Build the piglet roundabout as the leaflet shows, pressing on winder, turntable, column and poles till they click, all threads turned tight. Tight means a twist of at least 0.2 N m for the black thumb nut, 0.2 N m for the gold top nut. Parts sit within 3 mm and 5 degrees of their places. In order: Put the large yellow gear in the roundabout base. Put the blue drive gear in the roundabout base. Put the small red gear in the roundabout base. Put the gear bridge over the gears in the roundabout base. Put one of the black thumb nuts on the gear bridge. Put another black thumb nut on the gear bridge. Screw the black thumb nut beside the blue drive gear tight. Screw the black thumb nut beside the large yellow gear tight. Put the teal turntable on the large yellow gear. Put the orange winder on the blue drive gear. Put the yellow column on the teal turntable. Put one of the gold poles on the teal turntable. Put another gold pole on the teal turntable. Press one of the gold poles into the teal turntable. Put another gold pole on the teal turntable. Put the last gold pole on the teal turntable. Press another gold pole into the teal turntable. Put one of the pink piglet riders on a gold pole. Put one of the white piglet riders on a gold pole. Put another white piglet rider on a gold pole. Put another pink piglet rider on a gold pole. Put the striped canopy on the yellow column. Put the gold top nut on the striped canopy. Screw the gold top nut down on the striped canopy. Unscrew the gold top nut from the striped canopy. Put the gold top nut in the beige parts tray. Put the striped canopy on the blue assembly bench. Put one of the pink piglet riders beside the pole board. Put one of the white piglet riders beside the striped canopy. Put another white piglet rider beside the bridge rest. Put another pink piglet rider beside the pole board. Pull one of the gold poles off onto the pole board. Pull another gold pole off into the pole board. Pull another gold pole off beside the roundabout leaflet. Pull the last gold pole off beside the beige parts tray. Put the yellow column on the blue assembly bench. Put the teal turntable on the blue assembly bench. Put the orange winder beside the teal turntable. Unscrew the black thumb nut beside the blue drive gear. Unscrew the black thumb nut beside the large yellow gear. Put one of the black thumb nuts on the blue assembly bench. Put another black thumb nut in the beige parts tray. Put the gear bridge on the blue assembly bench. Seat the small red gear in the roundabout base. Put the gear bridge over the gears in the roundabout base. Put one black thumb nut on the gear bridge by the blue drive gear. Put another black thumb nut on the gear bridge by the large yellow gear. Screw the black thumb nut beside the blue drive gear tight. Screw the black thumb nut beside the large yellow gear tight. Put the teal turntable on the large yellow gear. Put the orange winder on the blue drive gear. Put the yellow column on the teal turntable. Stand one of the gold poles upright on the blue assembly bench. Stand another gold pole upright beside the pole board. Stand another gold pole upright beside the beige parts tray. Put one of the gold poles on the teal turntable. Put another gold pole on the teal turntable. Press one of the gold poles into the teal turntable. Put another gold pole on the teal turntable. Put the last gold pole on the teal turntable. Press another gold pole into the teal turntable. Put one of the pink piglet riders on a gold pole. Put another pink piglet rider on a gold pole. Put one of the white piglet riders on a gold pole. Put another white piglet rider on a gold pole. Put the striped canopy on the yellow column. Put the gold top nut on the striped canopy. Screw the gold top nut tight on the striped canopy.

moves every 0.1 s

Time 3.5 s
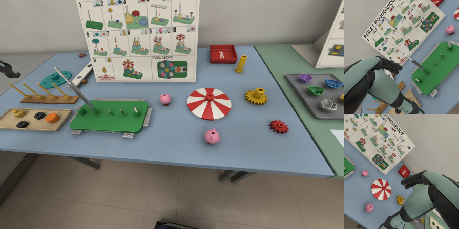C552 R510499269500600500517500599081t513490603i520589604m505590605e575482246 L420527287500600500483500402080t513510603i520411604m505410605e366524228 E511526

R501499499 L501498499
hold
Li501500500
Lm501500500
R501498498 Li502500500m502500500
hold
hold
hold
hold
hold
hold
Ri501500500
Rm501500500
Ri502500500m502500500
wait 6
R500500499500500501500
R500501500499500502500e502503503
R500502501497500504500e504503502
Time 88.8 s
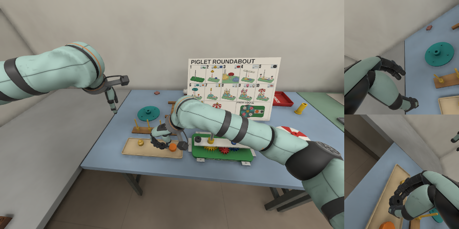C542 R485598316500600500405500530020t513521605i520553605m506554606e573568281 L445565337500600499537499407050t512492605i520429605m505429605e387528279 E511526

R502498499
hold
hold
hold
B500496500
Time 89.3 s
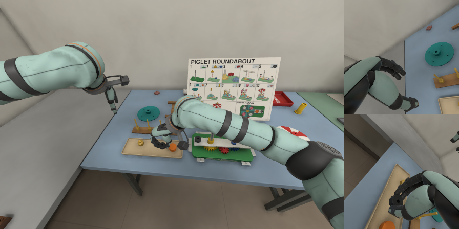C542 R485598316500600500405500530020t513521605i520553605m506554606e573568281 L445565337500600499537499407050t512492605i520429605m505429605e387528279 E511526

B501486500
B502473500
B503460500
B503450500
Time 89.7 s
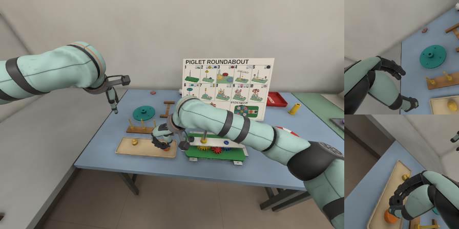C542 R486598316500600500405500531020t513521605i520553605m506554606e576568280 L446566337500600499537499407050t512492605i520429605m505429605e390527280 E511526

B504444500
B504442500
Rt501512497i499496499m500493497 B504444500
B504451500
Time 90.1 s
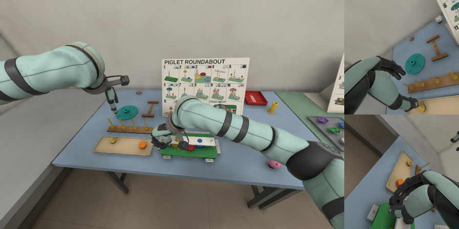C542 R485598316499600500405499530020t513521605i520553605m506554606e572568281 L445565337500600499537499407050t512492605i520429605m505429605e387528279 E511526

R499499499 B503461500
B502473500
B501487500
hold
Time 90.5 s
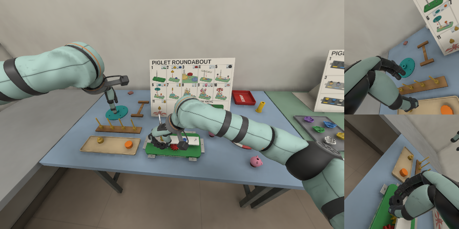C542 R484598316499600500405499530020t513521605i520553605m506554605e571568281 L444565337499600499537500407050t512492605i520429605m505429605e385528279 E511526

hold
hold
hold
hold
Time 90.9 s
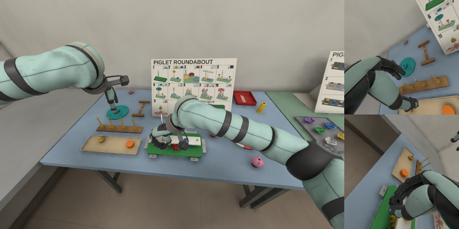C542 R485598316500600500405500530020t513521605i520553605m506554605e573568281 L445565337500600499537499407050t512492605i520429605m505429605e388528279 E511526

hold
hold
hold
hold
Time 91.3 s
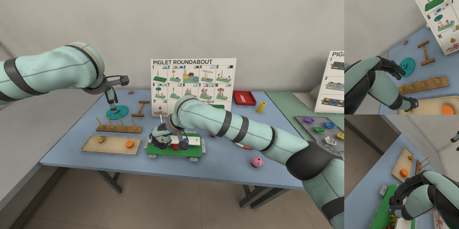C542 R485598316500600500405500530020t513521605i520553605m506554605e573568281 L445565337500600499537499407050t512492605i520429605m505429605e387528279 E511526

R513498492500503500500
R526497485500507500500
R537496482500510500500
R543496485500512500500
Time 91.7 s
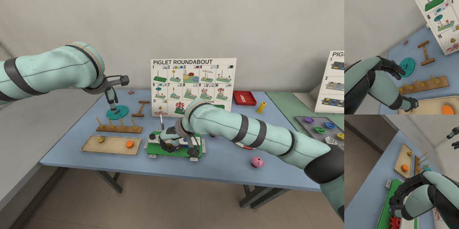C542 R495598311500600501408499539020t513521605i520553605m506554605e584568277 L445565337500600499537499407050t512492605i520429605m505429605e387528279 E511526

R544496500500513500500
R542496517499514500500
R538496529499513500500
R533497533500512499500
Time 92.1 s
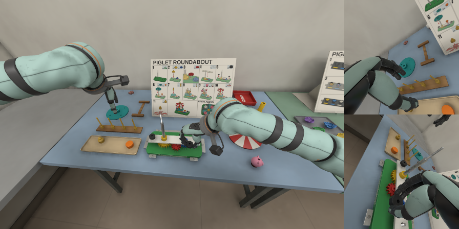C542 R513596318499600500418499557020t513521605i520553605m506554605e597566271 L445565337500600499537499407050t512492605i520429605m505429605e387528279 E511526

R524502526501509499500
R515507516501505500500
R507506507500503500500
hold
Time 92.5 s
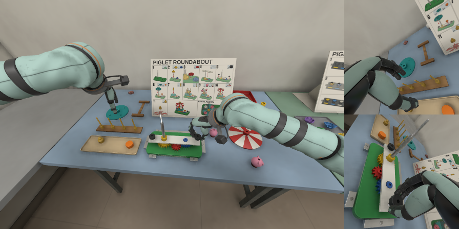C542 R520599326499600500424499565020t513521605i520553605m506554605e598567270 L445565337500600499537499407050t512492605i520429605m505429605e387528279 E511526

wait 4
R500498499
hold
R500498499
hold
hold
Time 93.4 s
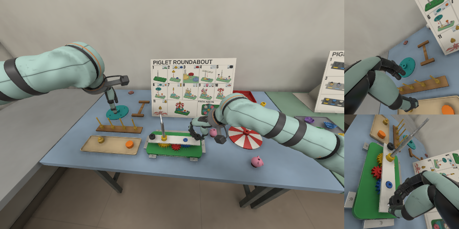C542 R520599326500600501424499565020t513521605i520553605m506554605e598566270 L445565337500600499537499407050t512492605i520429605m505429605e387528279 E511526

R500501500501500498500
R499503500501499497500
R499503499
R500503499
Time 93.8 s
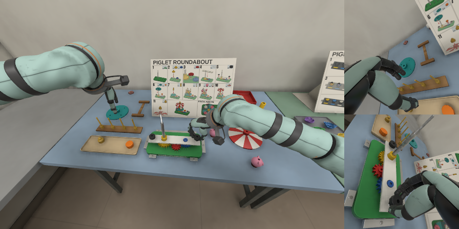C542 R520601326503600501423501564020t513521605i520553605m506554605e597567270 L445565337500600499537499407050t512492605i520429605m505429605e387528279 E511526

R501504499
R501504498
hold
R500499499
hold
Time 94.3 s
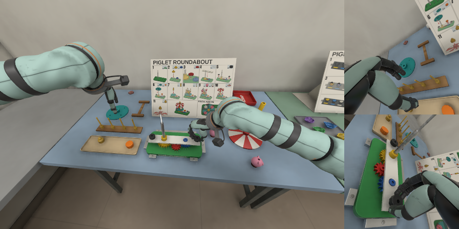C542 R520602326502600501423501564020t513521605i520553605m506554605e597568270 L445565337500600499537499407050t512492605i520429605m505429605e387528279 E511526

hold
R500501499
R500503499
hold
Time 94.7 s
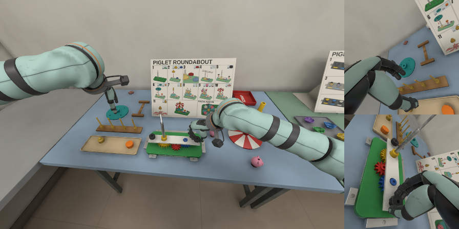C542 R519603326502600501423501564020t513521605i520553605m506554605e597568270 L445565337500600499537499407050t512492605i520429605m505429605e387528279 E511526

hold
R500499499t501509498i500498500m499495498 L510509497t501497500i500503500m500503500
Rt500503499i500499500m500498499 L521519495t501495500i500505500m500505500
R501498499t500499500i500501500m500501500 L528525494
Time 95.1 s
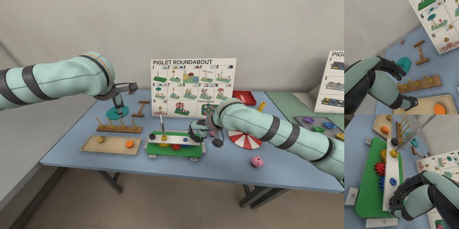C542 R520603326502600501423501564021t513520605i520553605m506554605e597568270 L451571336500600499537499407044t513489605i520433605m505433605e390529282 E511526

R501496499t500499500 L531528493t500495500i500505500m500505500
R500486498t500498500i500502500m500502500 L531529493t500496500i500505500m500504500
R499476498t500498500i500503500m500502500 L531529493501500500500t500496500
R500478499500495500500t500495500i500507500m500507500 L531529492t500497500
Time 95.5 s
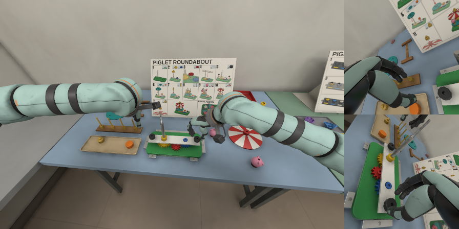C542 R519597326502600501423501563026t513518605i520556605m506556605e597565271 L464585333499600500537500407035t513485605i520438605m505437605e399533292 E511526

R501485499500489500500t500498500i500507500 L530528492t500499500
R501492499500486501500 L523524494t500498500i500502500m500501500
R501498499499485501500 L514519496t500499500i500499500
R501500499499484501500 L506510498i500499500
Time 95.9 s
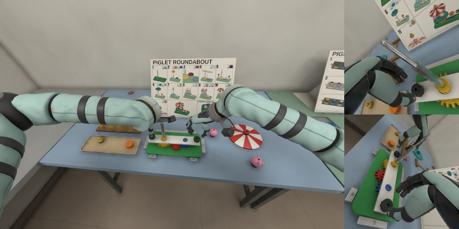C542 R519595326501600501411501545033t513516605i520562605m506562605e596564271 L473595331499600500537500407032t513483605i520438605m505438605e408539298 E511526

R500500499500483501500 Li500499500
R500500498500483500500
R501500499500484500500
R501500499499486501500
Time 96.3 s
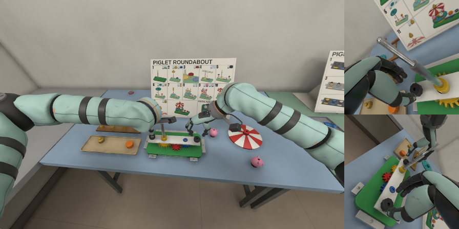C542 R520595326500600501402500521034t513516605i520562605m506562605e594566273 L473596331500600500537500407033t513483605i520438605m505438605e408539298 E511526

R501500499499489501500 L501498499500499500500
R501499499500494500500
R500499499
hold
hold
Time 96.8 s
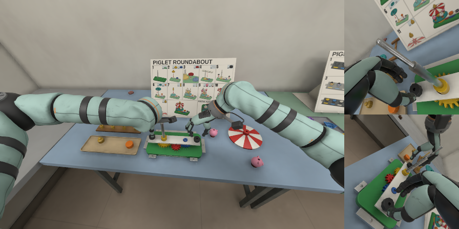C542 R520596326500600500401500513034t513516605i520562605m506562605e592566273 L473596331500600500538500408033t513483605i520438605m505438605e409539299 E511526

hold
hold
L499499499
hold
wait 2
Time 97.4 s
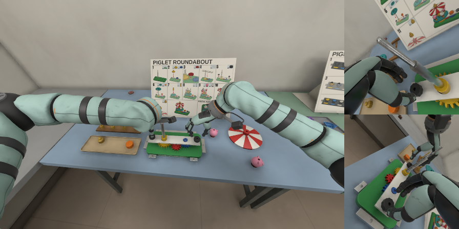C542 R520596326500600500401500513034t513516605i520562605m506562605e592566273 L473596331500600500538500408033t513483605i520438605m505438605e408539298 E511526

R500507498 L501507499
R500515498 L502515498
R500515498 L501516498500501500500
R500511499 L500511499
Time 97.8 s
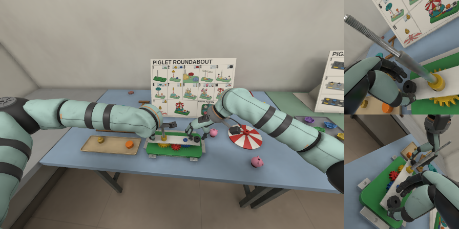C542 R520602326500600500401500513034t513516605i520562605m506562605e592570272 L473602331500600500537500407033t513483605i520438605m505438605e409543299 E511526

L500505498
R501500498
hold
R500499499
Rt499504500i500497500m499497500 Lt500497500i500503500m500502500
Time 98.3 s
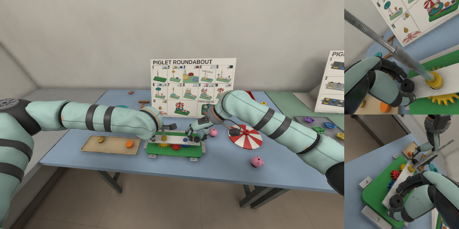C542 R520603326500600500401500513034t513516605i520562605m506562605e592571272 L473603331500600500537500407033t513483605i520438605m505438605e409544299 E511526

Rt499506500i500495500m499495500 L501498500t500495500i500505500m500504500
R500498500t500506500i500495500m500495500 L501498500501500499500i500506500m500504500
Rt500505500i500495500m500495500 Lt500495500i500506500m500504500
R500499499500504500500t500502500i500499500m500499500 L500498499500503500500t499496500m500504500
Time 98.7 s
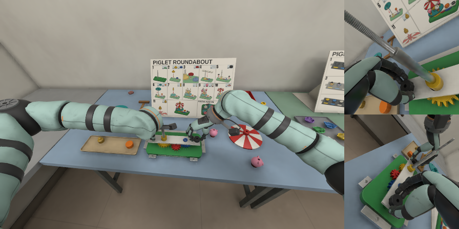C542 R520603326500600500401500513023t513521605i520557605m505557605e592571272 L473603331501600501537500407024t513479605i520443606m505442605e409544299 E511526

R500499499500523499500t500506498i499498499m500498499e508502494 L500499499500522500500t500497499i500502499m500501500
R500499499500543499500t501511497i499496499m500497498 L500499498500543500500t500491498i499504499m500502499
R499498498500552500500t501512496i499494498m500495498 L499498498500553500500t501487496i499505498m500504498
R499498498500554500500t503513497i499493498m500495498 L499498499500555500500m500505498
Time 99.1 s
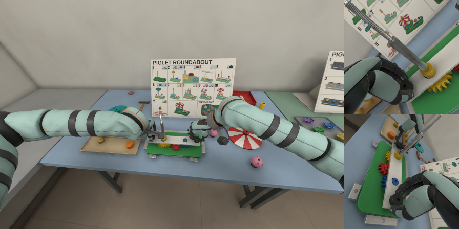C542 R520603326501600499423501563020t511523604i520556605m505556604e597569270 L473603331500600499484499401020t514477604i520445605m505443605e397548292 E511526

R499498498501554500500e493494507 L499499499500555499500t500488497i499507498m500507498
R499498499501554500500 L499499499500555499500
R499498499501553500500 L500498500500553499500
R499497499501550500500t505512497 L500498500500549498500
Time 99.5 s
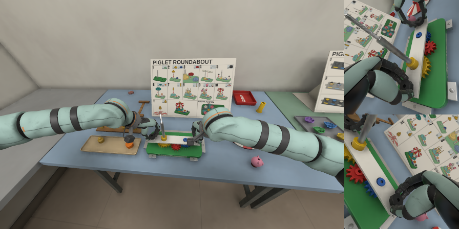C542 R520603326500600499494501600020t511523604i520556605m506555604e591565274 L473603331499600499417499444019t513477604i520445605m505443605e389548286 E511526

R499497499501532499500 L501497500500532498500
L501497500500512499500
R500497499500502499500
hold
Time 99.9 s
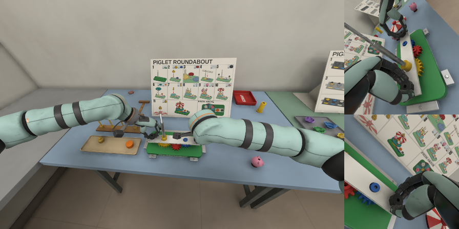C542 R520603326500600500522500598020t511523604i520556605m505555604e586562277 L473603331500600499405500470019t514477605i520446605m505444605e390549286 E511526

hold
R499498499500497500500t504510498i499495499 L501498499500497500500t499489497i499504499m500504498
R499498499500490500500t501504500i500498500m500498500 L501498499500491500500t500496499i500502500m500502500
R500498499499473500500t500499500i500501500m500501500 L500498499500474500500t500501500i500499500m500499500
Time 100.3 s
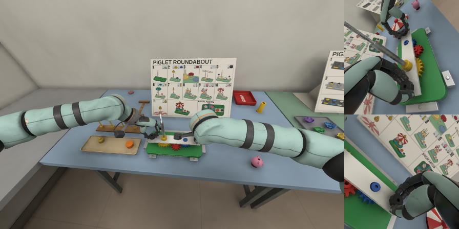C542 R520603326500600500516500599021t512523604i520556605m505555605e587563277 L473603331500600499407500464020t513478605i520446605m505444605e389549286 E511526

R500498499499456500500t500499500i500501500m500501500 L500499498500457501500i500499500m500499500
R500498498500449500500t500498500i500502500m500502500 L501499498500450500500t501502500i500498500m500498500
R500498498500447501500t500498500i500502500m500502500 L501498499501447499500t500503500i500498500m500498500
R501499499500447501500t500497500i500503500m500502500 L500498500501447500500t500504500i500497500m500497500
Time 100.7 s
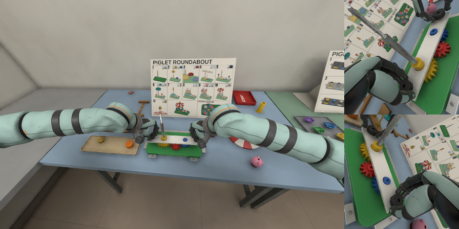C542 R520603326501600499447501585025t512521605i520558605m505558605e596568271 L473603331501600499453499412025t514480605i520443605m505441605e391547288 E511526

R501498500501447501500i500501500 L500498500501447500500
R501498500500448501500 L501498499501447501500i500498500m500499500
R500498500500451501500 L501498498500451501500i500498500e544489525
R500498499500469501500t501499500i500501500m500501500 L501498498500470502500t499500500
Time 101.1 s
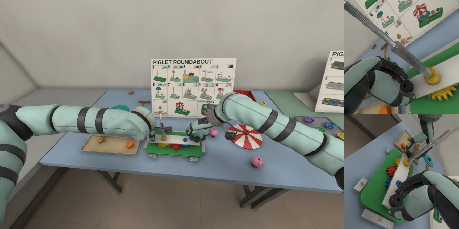C542 R520603326501600500403501522028t512519605i520559605m505560605e593569272 L473603331502600500529499404030t514482605i520440605m505439605e406545298 E511526

R500498498500489501500 L500498498500490502500t499500500
R499498498m500501500 L499497498500498501500
L499498498
hold
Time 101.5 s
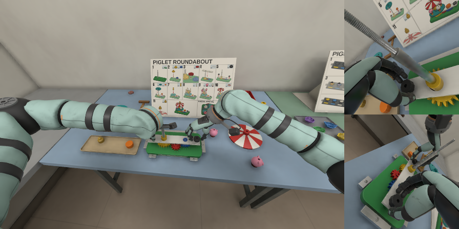C542 R520603326500600500401500513030t512518605i520561605m505561605e592569273 L473602331501600501538500408030t513482605i520439605m505439605e409543299 E511526

hold
hold
Rt500505500i500495500m500496500 Lt500494500i500505500m500505500
R500498499 L500499499500500501500
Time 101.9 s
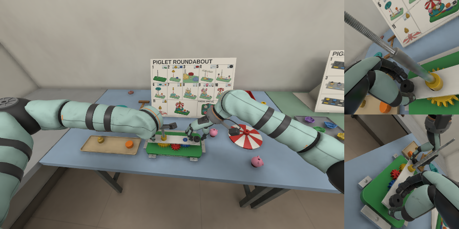C542 R520603326500600500401500513029t512519605i520560605m505560605e592569272 L473603331501600500538500408029t513481605i520440605m505440605e409543299 E511526

Rt500505500i500495500m500496500 Li500505500m500505500
R500499499499503500500t500501500i500499500m500501500 L500499499500503500500t500498499i499501499m500501499
R500499499499519499500t501506498i500498499m500499499 L500499498499518500500t500493498i499503499m500503499
R500499499500535499500t501511497i499496499m500496499e513499492 L500499498499535500500t501488497i499505499m500505498
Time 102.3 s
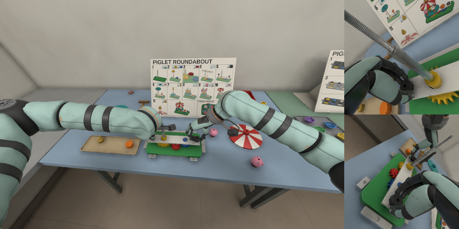C542 R520603326501600499403501525023t512522605i520557605m505558605e593569272 L473603331500600499527500404022t513477604i520443605m505443605e406544298 E511526

R500498498501542500500t502513496i499494498m500494498 L500499499500542500500t501488497i499506499m500506498
R500498498501543500500m500496499 L500498499501543499500i499507499m500506498
R499498499500543501500t503512497i499493498m500495498 L500499499500544499500t500488497m500507498
R499498499500543501500e493495506 L500499499500544499500
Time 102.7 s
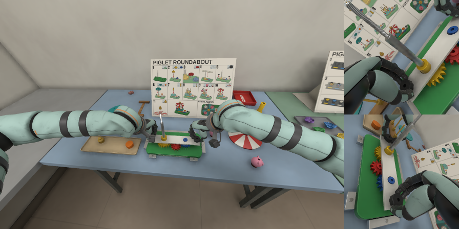C542 R520603326500600499438501579020t511523604i520556605m505556604e598566270 L473603331499600500463499407019t513476604i520444605m505444605e393548290 E511526

R499498499500543500500 L500499499500544499500
R499498499500544499500t504513497 L500499499500544500500
R499498499500544499500 L500498499500543499500
R500497499501540499500 L500498499500540499500
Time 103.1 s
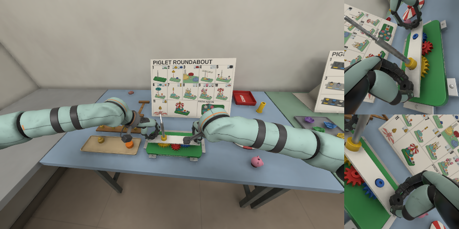C542 R520603326499600499500501600020t511523604i520556605m506555604e590562275 L473603331499600500413499450019t513477604i520445605m505444605e389548286 E511526

R500497499501525499500 L501498499500525499500
L501498499500509499500
hold
R500497499500500500500
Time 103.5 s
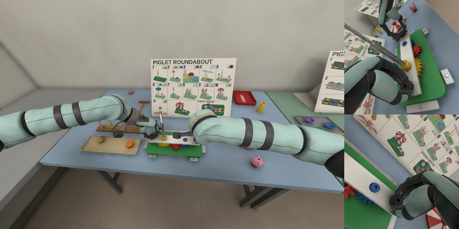C542 R520603326500600500522500597020t511523604i520555605m506555604e586560278 L473603331501600500404501471019t513477604i520445605m505444605e389549286 E511526

Rt504510498i500495499m500497499 Lt500490498i500504499m500504499
R500498499500497500500t501503500i500498500m500499500 L501498499500497500500t500497499i500501499m500501499
R500498499500491500500t500499500i500501500m500501500 L501499499500491501500t500501500i500499500m500499500
R500498499499474500500t500499500 L501499499500474501500t500501500i500498500
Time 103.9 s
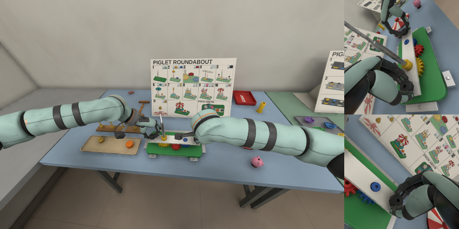C542 R520603326499600500511501599023t511521605i520557605m505556605e587561277 L473603331500600500409499459022t512478605i520444605m505443605e389548286 E511526

R500498499499456499500t500498500i500502500m500502500 L500499498500457501500t500501500i500498500m500498500
R501498499501449500500t500498500i500503500m500502500 L501499498500450500500t501502500i499498500m500497500
R501499499501447501500t500497500m500503500 L501498499501447500500t501503500i499497500m500496500
R502499499500447501500i500501500m500502500 L500497500502447500500
